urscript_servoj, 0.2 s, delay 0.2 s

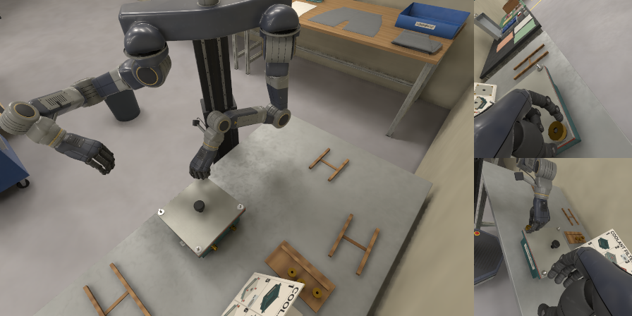R joints 107 70 -69 95 110 -109 -80, 267 -435 322, 0 -1 -100, 26 97 -1, 40, tips 15 19 124, 21 74 126, 4 74 125, -13 75 122, -28 76 109. L joints -19 2 -49 107 -8 -72 15, 240 -135 127, 0 0 -100, -60 80 0, 11, tips 0 -30 124, 29 -67 125, 7 -45 70, -10 -42 63, -22 -41 56. Torso joints 752. Base. Camera 855 -88 916, -64 10 -76, 22 97 -5
servoj([1.8595, 1.2292, -1.2043, 1.6556, 1.9182, -1.9055, -1.3933]) # right
rq_move(149) # right
set_thumb([0.015, 0.019, 0.124]) # right
set_index([0.021, 0.074, 0.126]) # right
set_middle([0.004, 0.074, 0.125]) # right
set_ring([-0.013, 0.075, 0.122]) # right
set_little([-0.028, 0.076, 0.109]) # right
servoj([-0.3275, 0.0296, -0.8536, 1.8677, -0.1342, -1.2607, 0.2566]) # left
rq_move(225) # left
set_thumb([0.000, -0.030, 0.124]) # left
set_index([0.029, -0.067, 0.125]) # left
set_middle([0.007, -0.045, 0.070]) # left
set_ring([-0.010, -0.042, 0.063]) # left
set_little([-0.022, -0.041, 0.056]) # left
set_torso([0.752])
set_base([0.000, 0.000, 0.0000])

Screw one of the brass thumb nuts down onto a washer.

servoj([1.8593, 1.2292, -1.2044, 1.6547, 1.9181, -1.9057, -1.3939]) # right
set_middle([0.004, 0.073, 0.125]) # right
set_little([-0.028, 0.077, 0.109]) # right
servoj([-0.3279, 0.0308, -0.8540, 1.8674, -0.1338, -1.2606, 0.2574]) # left
rq_move(226) # left
set_thumb([0.017, -0.032, 0.123]) # left
set_index([0.016, -0.064, 0.124]) # left
set_middle([0.007, -0.045, 0.069]) # left
set_little([-0.021, -0.041, 0.055]) # left
set_base([0.000, 0.000, -0.0002])
